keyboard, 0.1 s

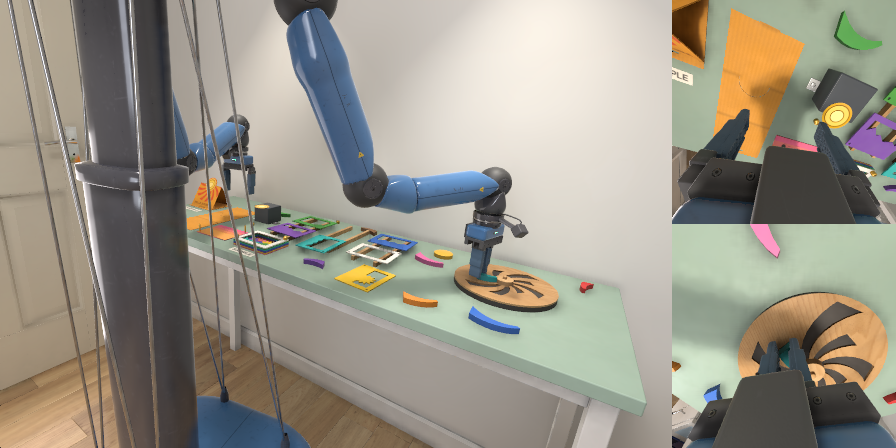R 380 345 839, 0 100 0, 77 0 63, 17. L -337 266 1292, 0 100 0, 92 0 -38, 94. Base. Camera 379, 2 28 96, 100 -6 0

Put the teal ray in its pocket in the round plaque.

R> f1 x3
